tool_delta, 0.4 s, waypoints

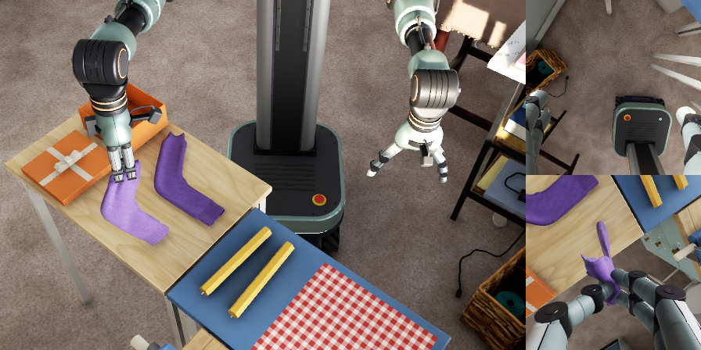R -250 830 679, 0 99 -15, 33 -14 -93, 0, tips 0 -8 146, 12 5 147, -12 5 147. L 312 936 772, 0 100 0, -100 0 3, 126, tips 0 75 145, 12 -74 147, -12 -74 147. Base. Camera 1078, 1 78 63, 100 -1 0

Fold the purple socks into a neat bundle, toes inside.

R501499499t500526485i500480489m500481490 L500500500 B500500500
